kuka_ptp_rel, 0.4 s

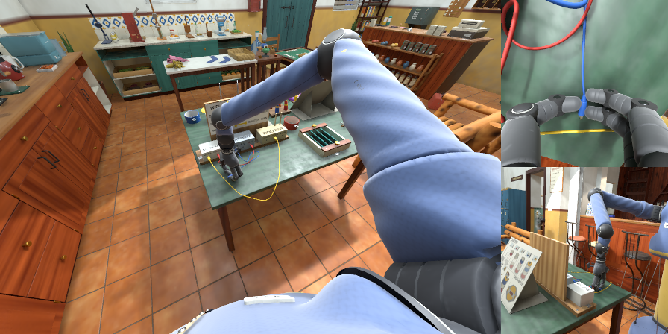R joints 102 19 -126 99 -58 8 -45, 751 -67 2, -2 -1 -100, -84 -54 3, 5, tips 0 -17 158, 15 11 160, -15 12 160. Torso joints 649. Base. Camera 135 -23 706, 67 -17 -72, -24 -97 0

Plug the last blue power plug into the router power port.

PTP_REL {A1 -0.01, A2 0.07, A3 0.02, A4 0.05, A5 0.06, A6 -0.04, A7 -0.02}
GRIP(0.0)
SET_thumb({thumb_x 0.0, thumb_y 18.6, thumb_z -12.0})
SET_index({index_x 0.0, index_y -11.5, index_z -8.8})
SET_middle({middle_x 0.0, middle_y -14.5, middle_z -9.3})
